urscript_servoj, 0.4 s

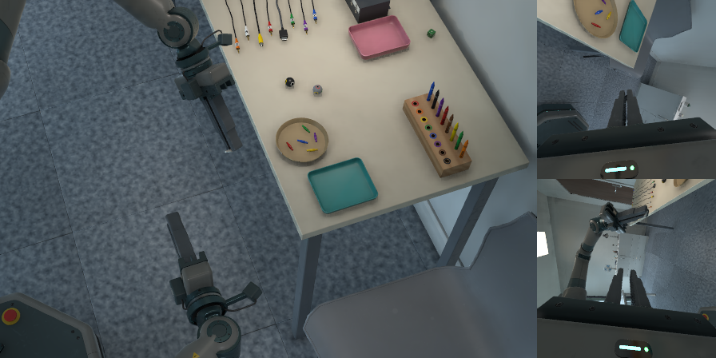R joints 75 -5 -95 70 -18 59 -3, 408 325 215, -71 69 -14, 8 -12 -99, 16. L joints 68 114 -93 117 128 -28 51, 406 567 149, 62 -36 -70, 72 -9 69, 5. Torso joints 668. Camera 842 -243 1540, -21 47 -86, 91 42 1
servoj([1.3040, -0.0846, -1.6498, 1.2176, -0.3092, 1.0312, -0.0547]) # right
rq_move(223) # right
servoj([1.1830, 1.9871, -1.6233, 2.0497, 2.2266, -0.4972, 0.8864]) # left
rq_move(246) # left
set_torso([0.668])

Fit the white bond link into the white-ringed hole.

servoj([1.2171, -0.1372, -1.6505, 1.1477, -0.2094, 1.0529, 0.0644]) # right
servoj([1.6849, 2.1477, -2.0699, 2.1299, 2.6556, -0.6205, 0.3933]) # left
rq_move(254) # left
